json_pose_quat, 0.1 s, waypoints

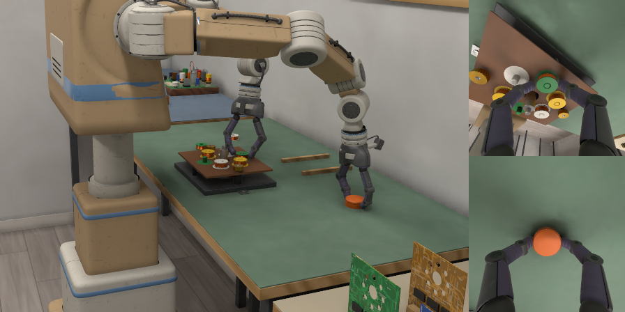R 522 -294 16, 13 1 -99, 9 -100 0, 40, tips 0 -28 145, 0 28 146. L 356 5 67, -16 -13 -98, 64 -77 0, 38, tips 0 28 146, 0 -27 146. Base. Camera -310 -1436 543, 39 87 -30, 92 -40 3
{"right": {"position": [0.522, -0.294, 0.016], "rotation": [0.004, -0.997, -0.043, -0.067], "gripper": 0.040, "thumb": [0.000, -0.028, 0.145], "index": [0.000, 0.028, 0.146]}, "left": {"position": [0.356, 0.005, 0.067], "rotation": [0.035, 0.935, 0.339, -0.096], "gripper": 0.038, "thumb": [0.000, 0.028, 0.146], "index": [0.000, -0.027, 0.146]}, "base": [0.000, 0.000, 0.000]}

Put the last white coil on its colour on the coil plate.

{"right": {"position": [0.522, -0.294, 0.017], "gripper": 0.025, "thumb": [0.000, 0.007, 0.129], "index": [0.000, -0.022, 0.117]}, "left": {"position": [0.374, 0.052, 0.082], "rotation": [0.029, 0.954, 0.287, -0.083], "gripper": 0.045, "thumb": [0.000, 0.031, 0.146], "index": [0.000, -0.031, 0.146]}, "base": [0.000, 0.000, 0.001]}
